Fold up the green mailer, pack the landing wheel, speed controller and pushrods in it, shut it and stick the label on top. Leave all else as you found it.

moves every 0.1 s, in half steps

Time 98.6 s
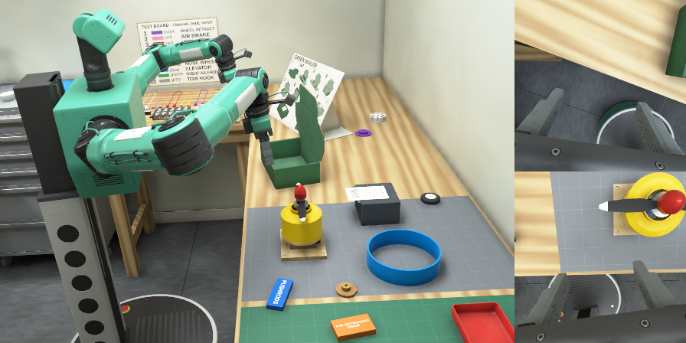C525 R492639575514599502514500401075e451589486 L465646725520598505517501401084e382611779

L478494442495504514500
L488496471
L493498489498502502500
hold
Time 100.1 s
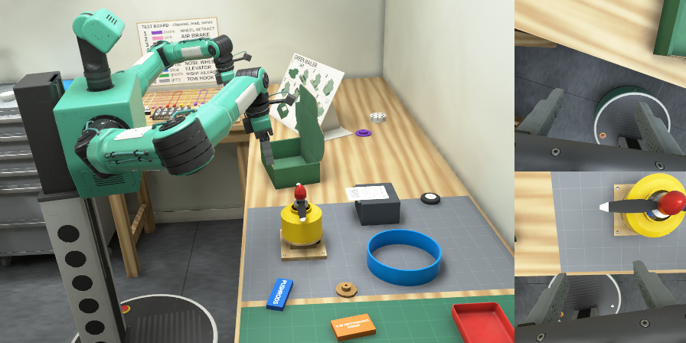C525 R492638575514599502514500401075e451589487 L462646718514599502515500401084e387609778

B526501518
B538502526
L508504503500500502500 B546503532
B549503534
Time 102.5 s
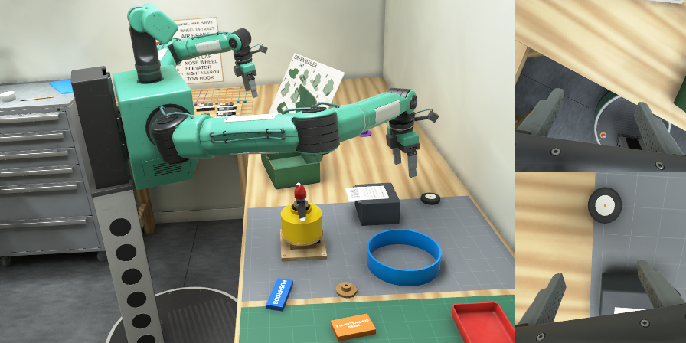C525 R596668599513599503522500403084e521604531 L478646743513599505532500405084e393609789

R579536488
R567530489500502498500
R545518491
R522506496502502498500
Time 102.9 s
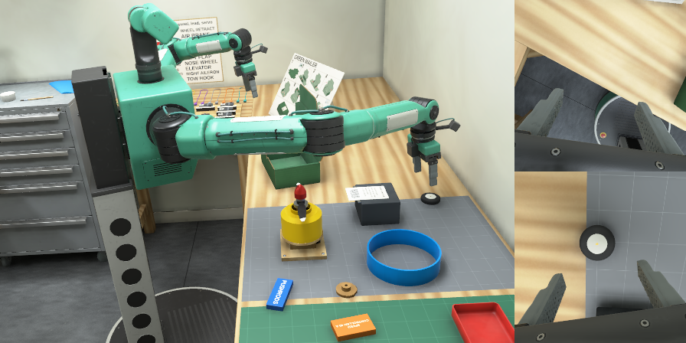C525 R609674597513599503520500402084e525609540 L478646743513599505532500405084e393609789

R506500498
hold
hold
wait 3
R498496500
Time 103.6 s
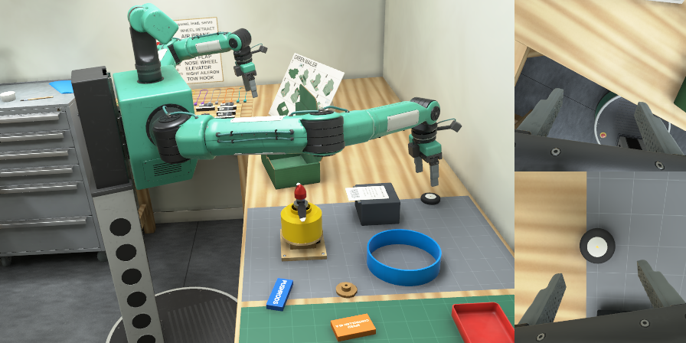C525 R609674597514599503520501402084e525610541 L478646743513599505532500405084e393609789

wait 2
R498498500
hold
R500504500
R512532503
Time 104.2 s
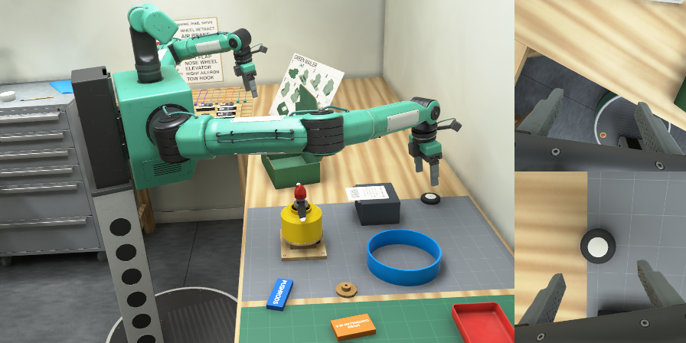C525 R610674597514599503520501402084e525610541 L478646743513599505532500405084e393609789

R522560506
R522576506
R514574503
R504552498
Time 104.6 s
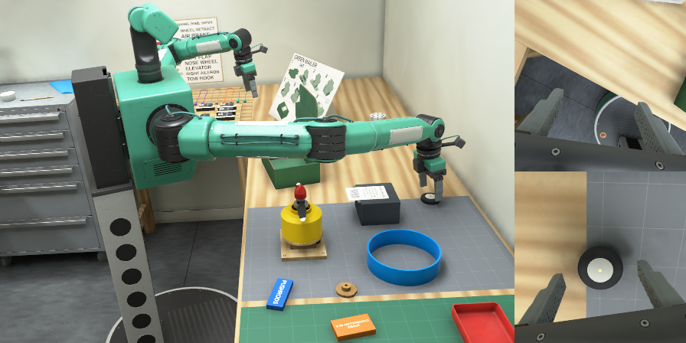C525 R614689599513599503520501402084e528618548 L478646743513599505532500405084e393609789

R498526498500500498468
R498510498
R498502498
R498500500
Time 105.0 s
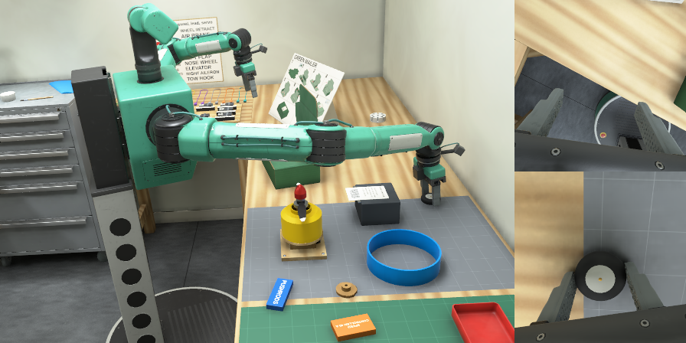C525 R614693598514599503520501402057e528620549 L478646743513599505532500405084e393609789

hold
R498498498
R498494498
R498478498500500500500e503486508
R498458500
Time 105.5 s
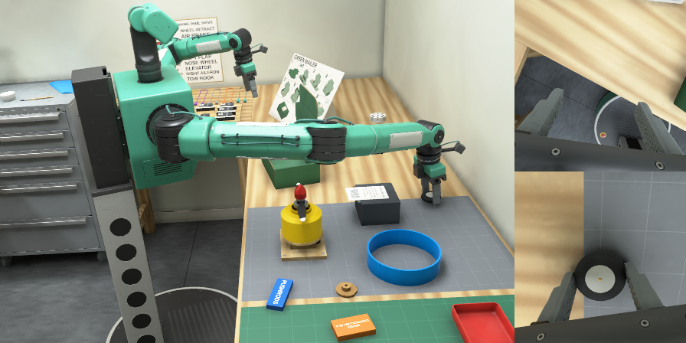C525 R615690598514599503520500402057e528619549 L478646743513599505532500405084e393609789

R498430500
R496410498
R496406500
R498418500
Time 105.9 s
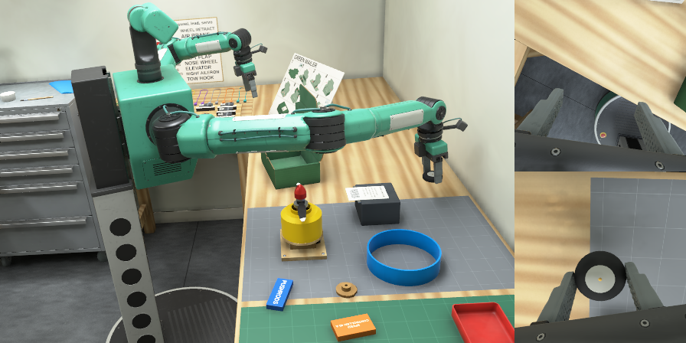C525 R614672598514599503520500402057e527610547 L478646743513599505532500405084e393609789

R498444500
R498472500
R498490498
hold
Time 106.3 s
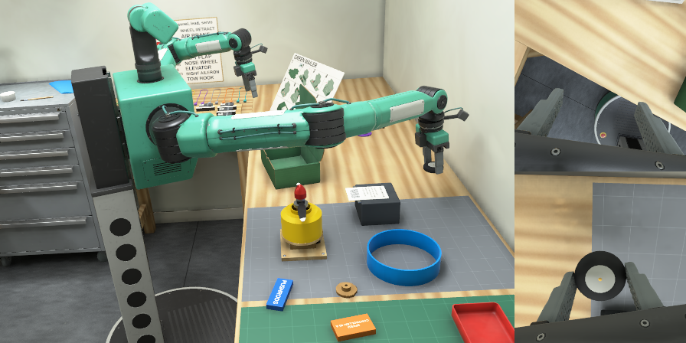C525 R614666598514599503520500402057e527607547 L478646743513599505532500405084e393609789

R498498498
hold
R490498499
R454498501
R416498502
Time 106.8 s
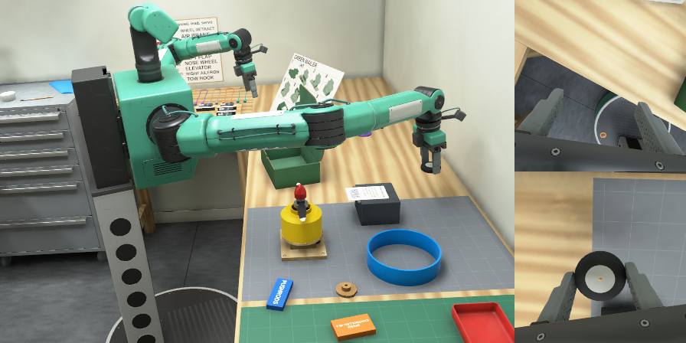C525 R610667599514599503520500402057e526606543 L478646743513599505532500405084e393609789

R398498500
R396500502e474482440
R397500504e474486446
R397500504e475492452
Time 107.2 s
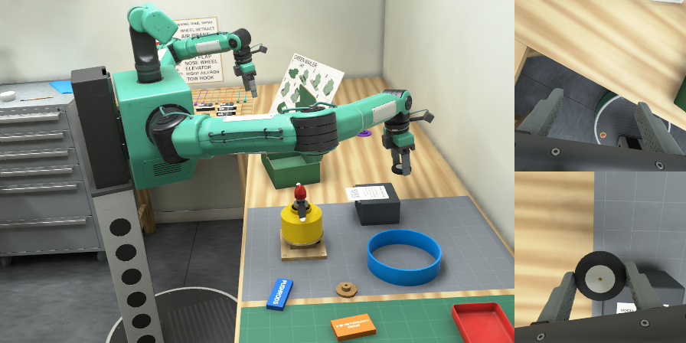C525 R588667600515599503520500402057e519603527 L478646743513599505532500405084e393609789

R397500504
R395498504500500502500
R396500502
R395500504
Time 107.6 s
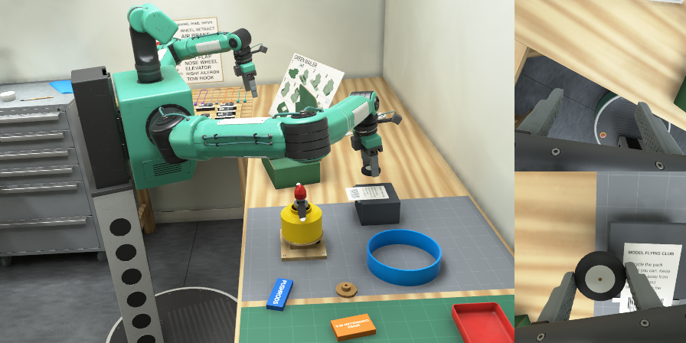C525 R566667601514599503520500402057e513602517 L478646743513599505532500405084e393609789

R397500504
R397500504e484492479
R395500504
R397498504
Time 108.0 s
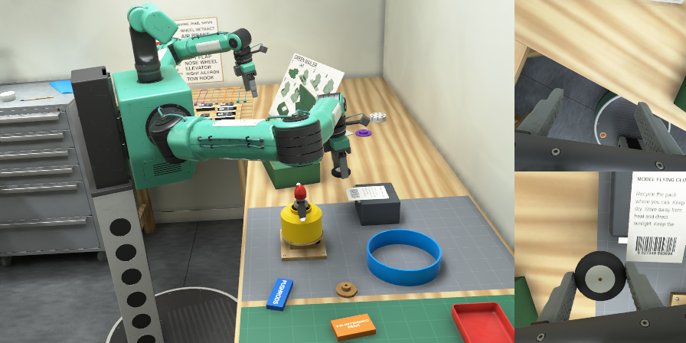C525 R543667602514599503520500402057e509601511 L478646743513599505532500405084e393609789

R397498508
R400500517
R413500540e522486534
R429500565e541478567
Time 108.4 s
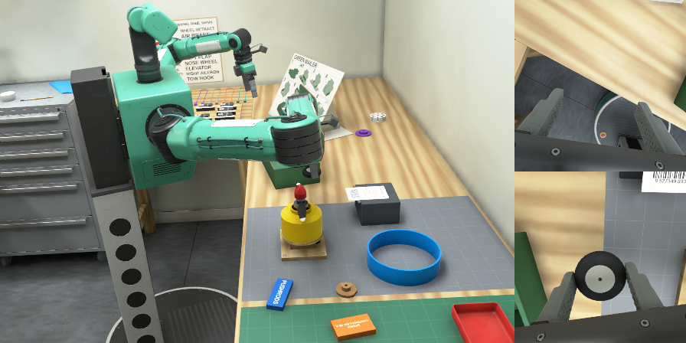C525 R522668606514599503520500402057e510600513 L478646742513599505532500405084e393609789

R448498582e551480592
R463498594500500500500e552482604
R469498596e546482610
R471498594e538488609
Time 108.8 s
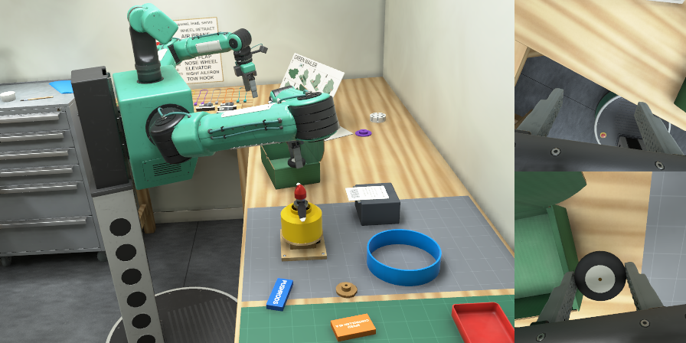C525 R513668627514599502520500402057e521595535 L478646743512599505532500405084e394609789

R471498594e532492609
R471498596e526494610
R473498596e518496610
R473502592e510500605
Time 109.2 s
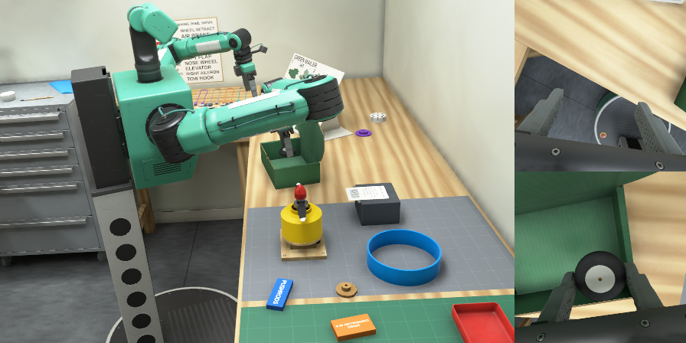C525 R507668648514599502520500402057e526593560 L478646743513599505532500405084e393609789

R474516582
R479534569
R489554537
R495570508
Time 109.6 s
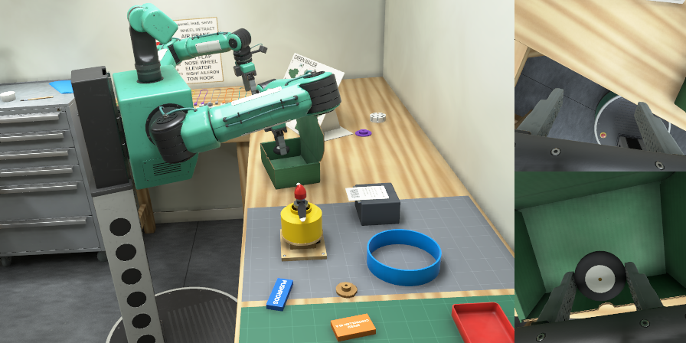C525 R502675664513599502520499402057e528597578 L478646743513599504532500405084e394609789

R498578496
R498576496
R498554498e503526510
R500530498e502516506
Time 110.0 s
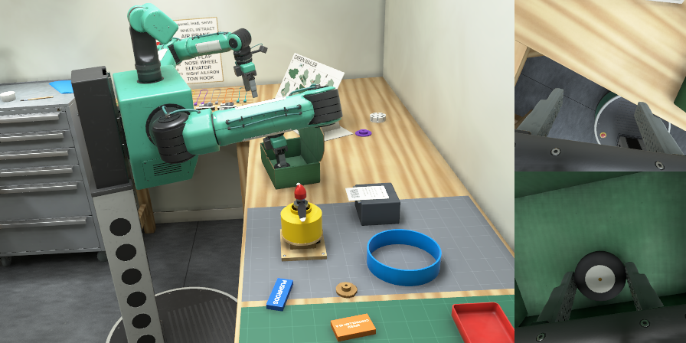C525 R502691663513599503520500402057e529606580 L478646743513599505532500405084e393609789

R500512498e502508500
R498504496500500500510
R498500496500500500509
hold
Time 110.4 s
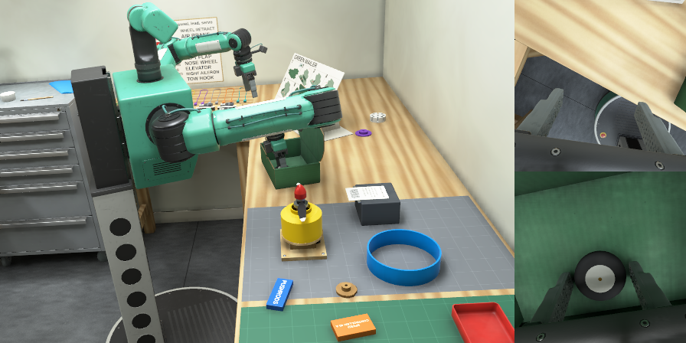C525 R502693663513599503520500402066e529607581 L478646743513599505532500405084e393608789

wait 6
R500500496
hold
hold
R498498498
R498496498
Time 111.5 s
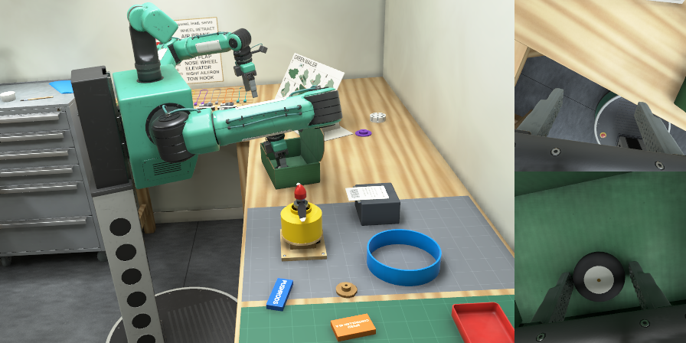C525 R503693663513599503520500402066e529607580 L478646743513599505532500405084e393608789

R498482498
R498466498
R498450498
R500436498
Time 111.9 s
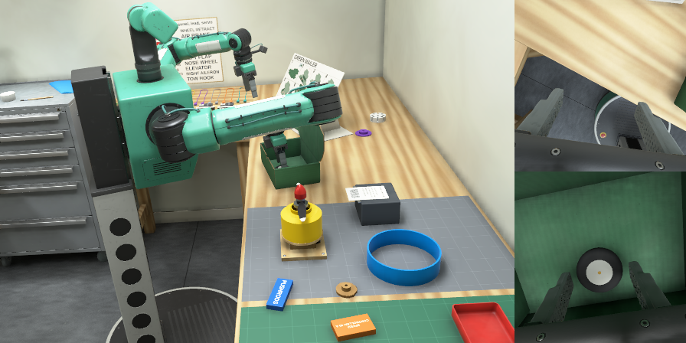C525 R502687663513599503520500402066e529604579 L478646743513599505532500405084e393608789

R500432498
R501432492
R516440467500498500500
R536448443500496500500
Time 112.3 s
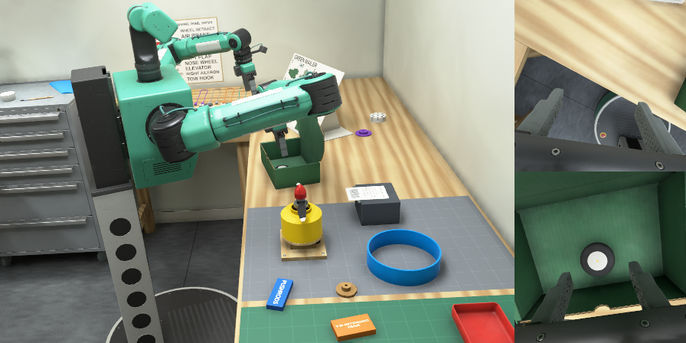C525 R504672660514599503521500402066e528596573 L478646743513599504532500405084e393608789

R543452429500496500500
R544452427500496500500e487478411
R543452429500496500500e482480412
R541452431500496500500e480488414
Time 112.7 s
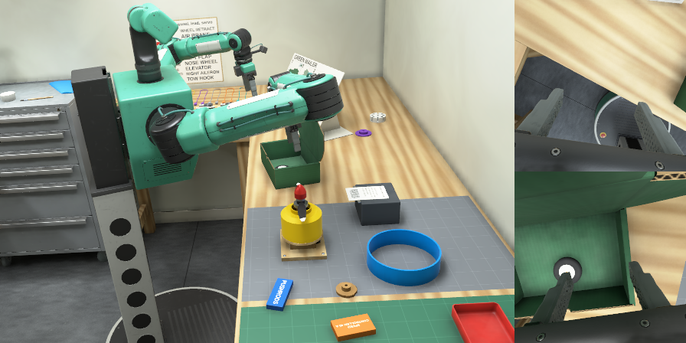C525 R514662645514599504524500403066e525591553 L478646743513599505532500405084e393609789

R543452431500496500500e478494418
R543454429500496500500e474494422
R543452429500496500500
R543452429498496500500
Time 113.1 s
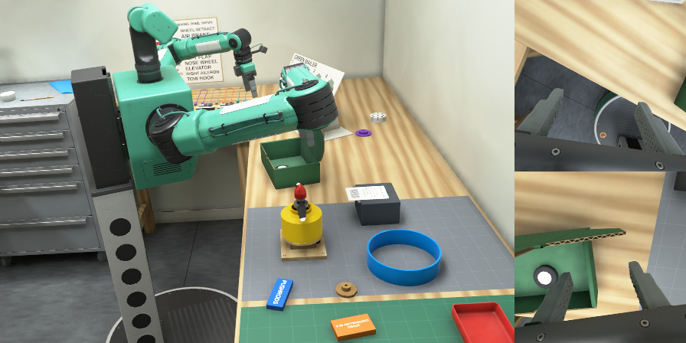C525 R524651630513599505527501404066e519590534 L478646743513599504532500405084e393609789

R543452429498496500500
R543454431500496500500
R541456435e470498448
R534460442500498500500
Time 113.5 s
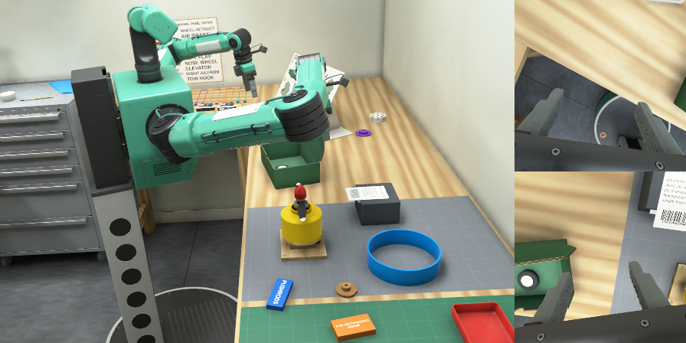C525 R534641615513599505530501405066e512590520 L478646743513599505532500405084e393609789

R521472461
R511486481498498500500
hold
hold
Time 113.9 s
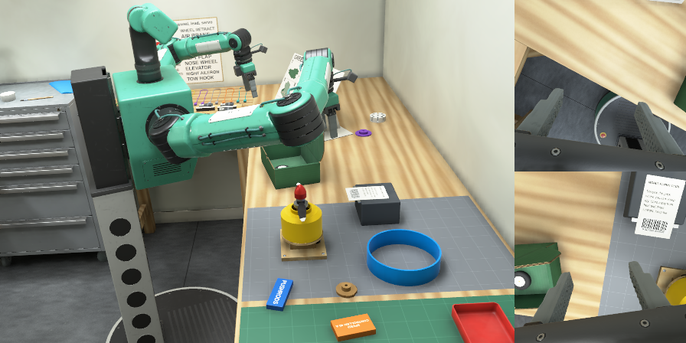C525 R538637609513599504531500405066e509590516 L478646743513599505532500405084e393609789

hold
hold
hold
R498498498
B499498499
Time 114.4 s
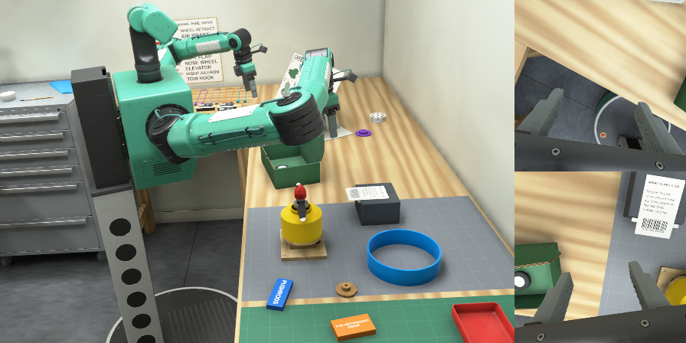C525 R538637609513599504531500405066e509590516 L478646743513599505532500405084e393609789

B497491495
B494481490
B490471485
B486462479
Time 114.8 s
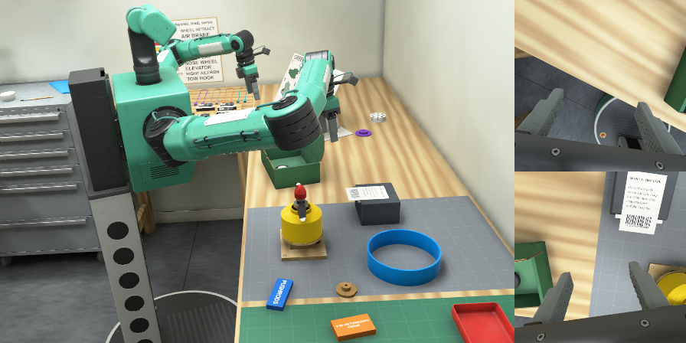C525 R537637598513599503529500404066e506590504 L481646733513599504529500404084e398609781

B483454475
B481448472
B479444470
B478441468
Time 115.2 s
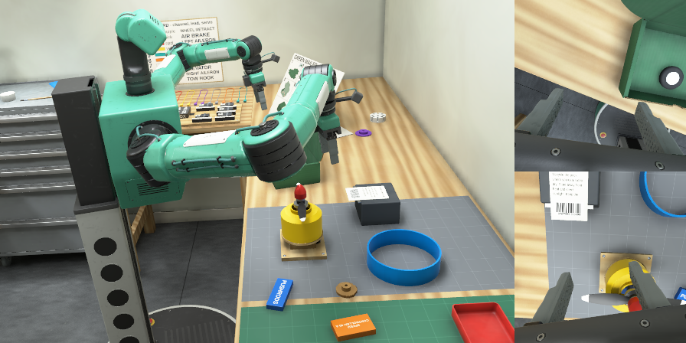C525 R533637561513599503520500402066e494590471 L489646700513599503521500402084e410609756

B477439466
B477439466
B478440467
B479444469
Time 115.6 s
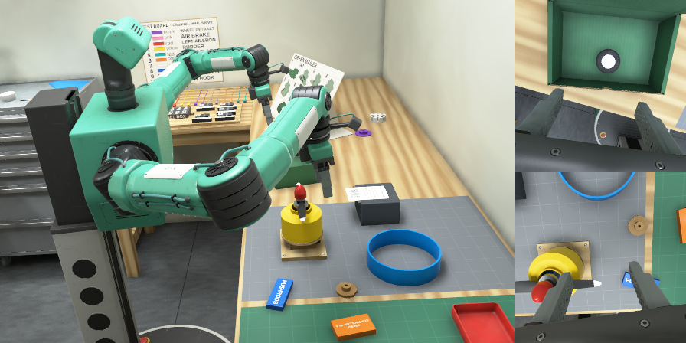C525 R523637518514599502510500401066e476590433 L494646661513599502510501401084e422609725

B481449471
B484455475
B487462479
B489471484
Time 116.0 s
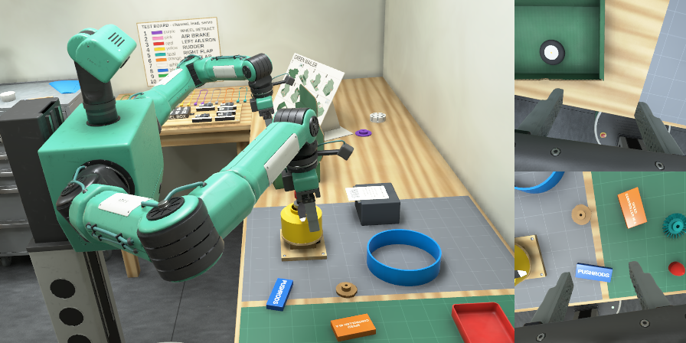C525 R514637485514599501502500400066e459590405 L496646631513599501502501400084e429609700

B493480489
B497490495
hold
hold
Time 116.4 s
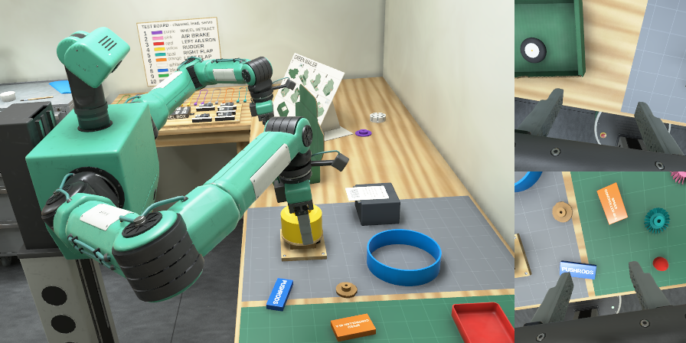C525 R511637478514599500500500400066e455590398 L496646623513599501500501400084e430609694

hold
hold
hold
hold
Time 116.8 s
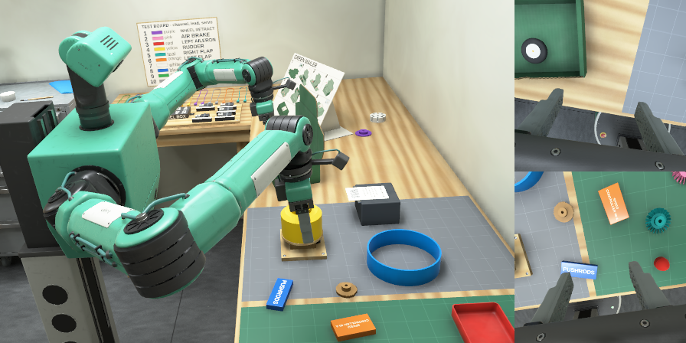C525 R511637478514599500500500400066e455590398 L496646624513599500500500400084e430609694

hold
L498496496500502500496
L498484470500512500500
L500472440500524500495
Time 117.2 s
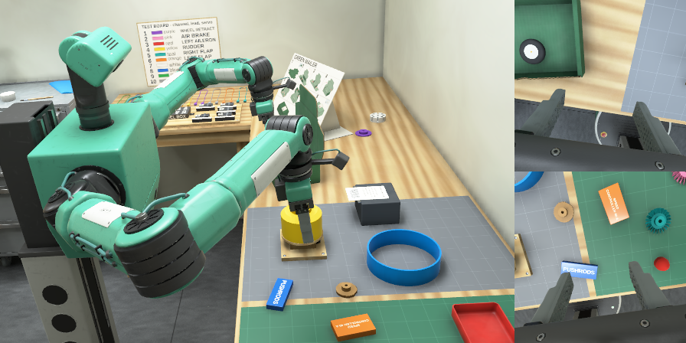C525 R511637478514599500500500400066e455590398 L496644621513599500497500400080e432608693

L500478422500532500500
L500492414500534500496
L500498414500536500500e569480459
L500498414500536500495e567482459
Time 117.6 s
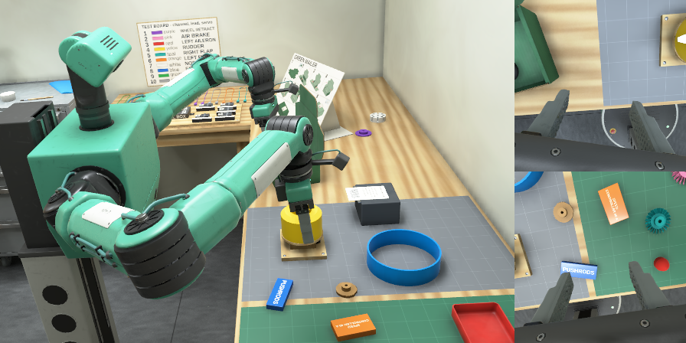C525 R511637478514599500500500400066e455590398 L496642603513599497471500404071e446604686

L500498414500536500500e568484455
L500498414500536500500
L500498414498536500500
L500500414498536500500
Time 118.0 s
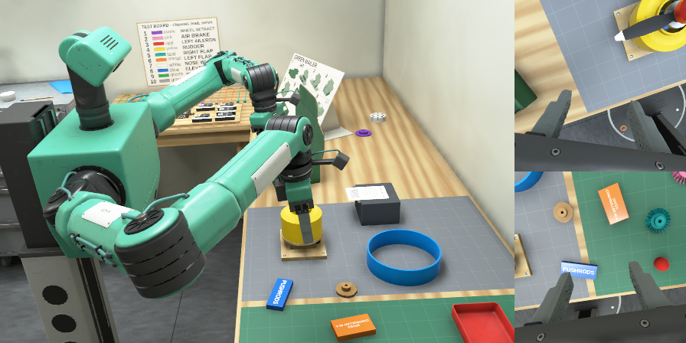C525 R511637478514599500500500400066e455590398 L497642583511599493446500416066e461600674

L498500416500534500500
L498498416500534500500e557486436
L500498416498536500500
L500498416498536498500
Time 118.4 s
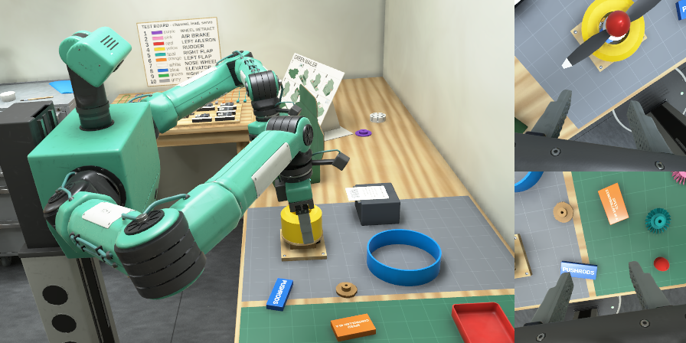C525 R511637478514599500500500400066e455590398 L497642564508599490425500434066e474598660

L500498416500536498500
L500498416500536500500
L500498416498534500500
L500498416498534500500e538500421
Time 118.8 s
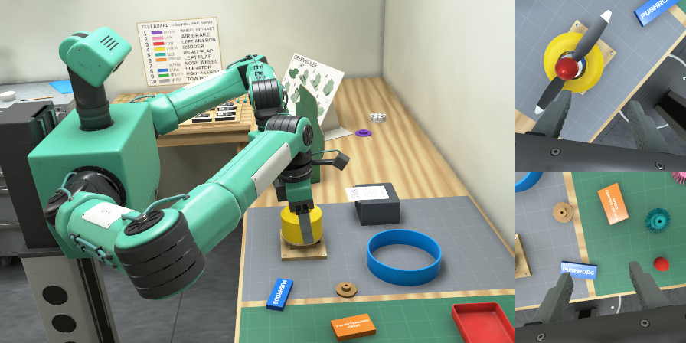C525 R511637478514599500500500400066e455590398 L498642545506599488410500457066e485598644

L498498416500536500500e534496420
L498498416500536498500
L500498418498536498500
L500500418498536500500
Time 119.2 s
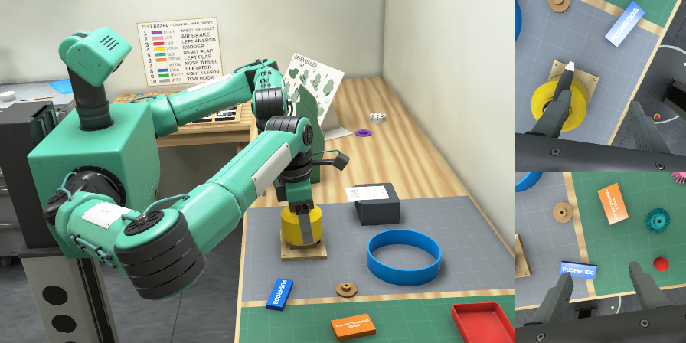C525 R511637478514599500500500400066e455590398 L498642526502599487401500484066e491598625

L500504418500534500500
L500512420500534500500e516512419
L499538432500530500500e513524435
L498568450498522498500e510538449
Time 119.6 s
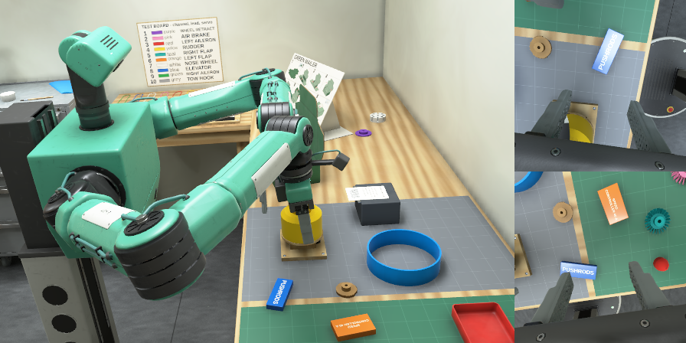C525 R511637478514599500500500400066e455590398 L498646508498599487400499510066e495601608

L500590474498512498500e508550475
L500598494498504500500e507556492
L498594502
L496582504
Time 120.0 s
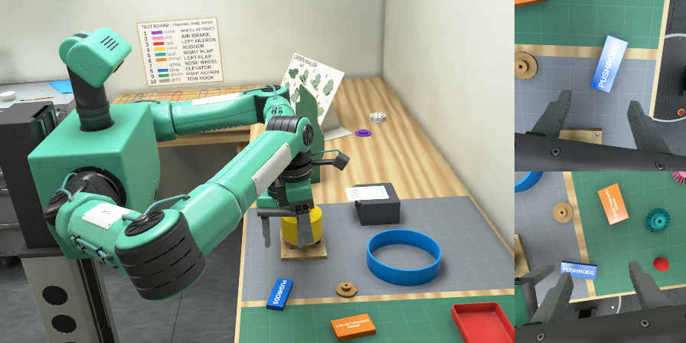C525 R511637478514599500500500400066e455590399 L498667504498599486401500515066e497612605

L496554502
L498526502
hold
L498500502
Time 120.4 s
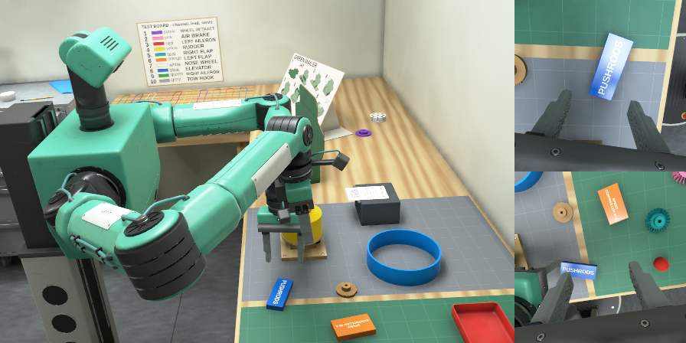C525 R511637478514599500500500400066e455590398 L498675504498599486401500515066e497617605

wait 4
L498498504
hold
L498498504
hold
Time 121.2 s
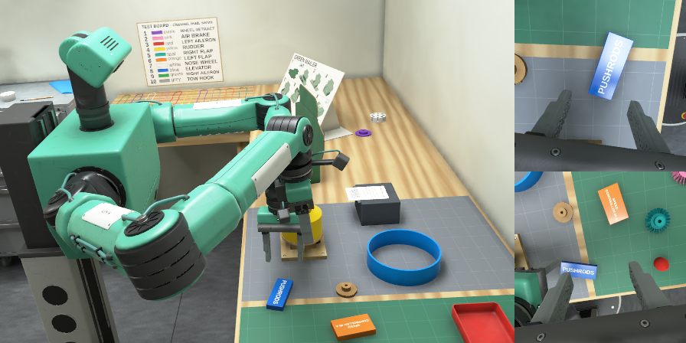C525 R511637478514599500500500400066e455590398 L498675504498599486401500515066e497617605

hold
L488512479500512500500
L477528458500522500500
L477542458500520500500
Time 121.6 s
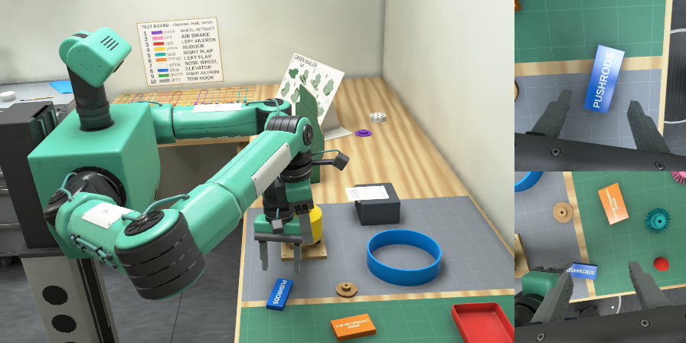C525 R511637478514599500500500400066e455590398 L495680498496599487403500525066e497619600

L486550473500514500500e499528466
L491558487500508500500e497528480
L496560500
L498544502
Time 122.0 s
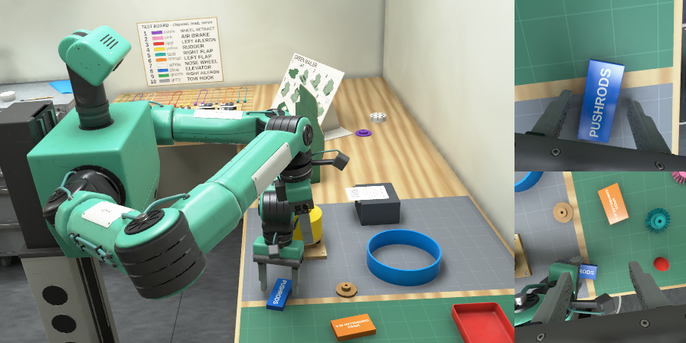C525 R511637478514599500500500400066e455590398 L494693496495599487405499530066e496626595

L500524502498500498469
L498510502
L498504502500500500500
hold
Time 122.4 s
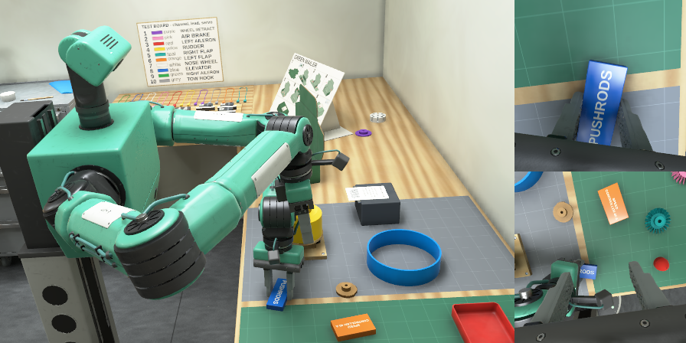C525 R511637478514599500500500400066e455590398 L494695496496599487405500530039e496628595

hold
hold
L498494502500500500495
L498480502
L498458502
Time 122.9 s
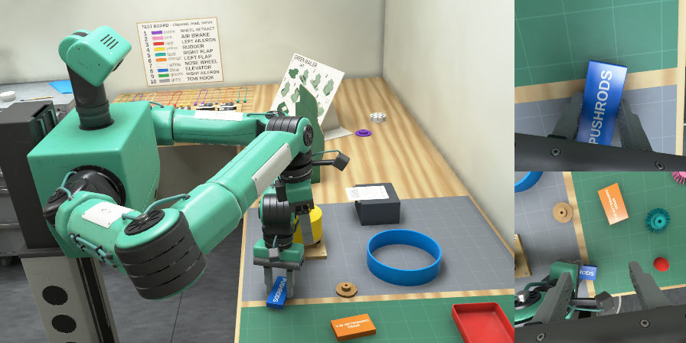C525 R511637478514599500500500400066e455590398 L494693496496599487405500530039e496627595

L498430502
L498410502e504448502
L498406502
L496416502
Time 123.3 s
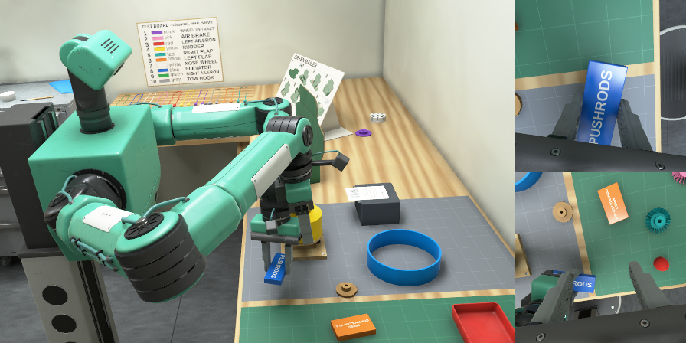C525 R511637478514599500500500400066e455591399 L494674495496599487405500530039e497617596

L498444502
L498474502
L500490502
hold
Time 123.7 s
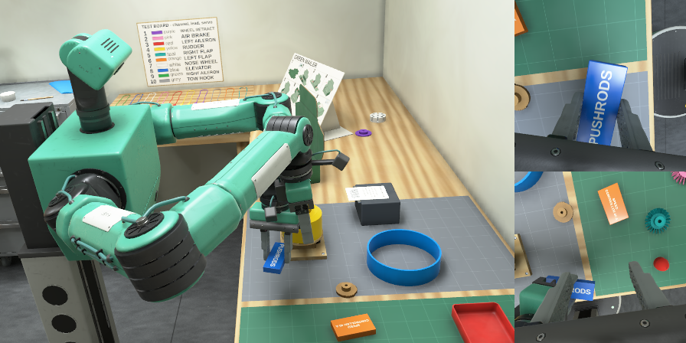C525 R511637478514599500500500400066e455591399 L494668496496599487405500530039e497614596

L498498502
hold
R500504500500500500503 L498492504
R515534491500494500500 L499458516500496500500
R532566480500490500500 L497428534500490500500
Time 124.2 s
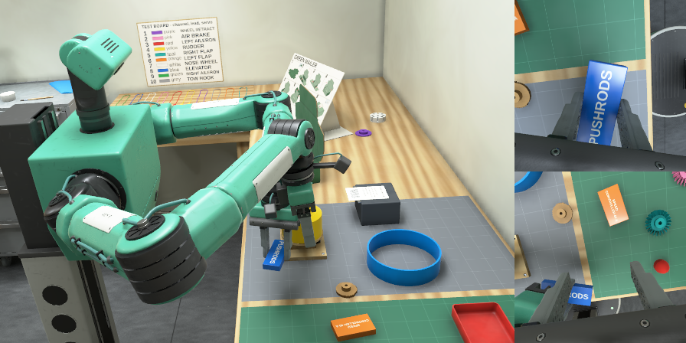C525 R512641477513599501502500400069e455593398 L494665497496599487404500529039e497612597

R538580475500488500500 L497444566500480500500
R538580475500486498505e504536494 L499474592500470500500e493482590
R538580477500488498500e506532496 L498490606500466500500e486488603
R536578477498488498500 L498496610500466500500e482498605
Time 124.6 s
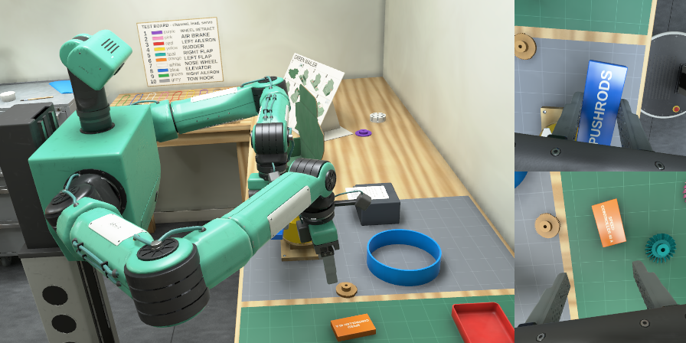C525 R522659471513599502512500401074e456601397 L494657515499599486400501509039e495606616

R534574474498488500500 L498500608500466502500e476504603
R530564478500490500500 L498500606500466502500e468500602
R519542485500494498500 L498500606502466500500
R508518495500496498503 L498498608502466500500
